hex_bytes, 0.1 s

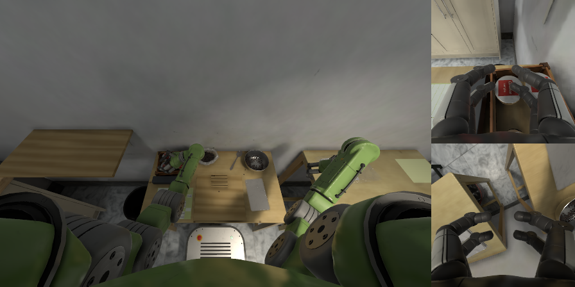R 491 670 264, 0 100 0, -90 -1 43, 34, tips 18 -25 131, 18 25 131, -18 25 130, -18 -25 130. L -313 773 385, -85 52 -3, 1 7 100, 28, tips 18 22 147, 18 -22 147, -18 -22 146, -18 21 146. Base. Head 0 55. Camera 859, 0 82 57, 100 0 0

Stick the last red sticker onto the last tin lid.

800800800800800800BAA800800800800800800800800800800800800800800800800800800BEA800800800800800800800800800800800800800800800800800
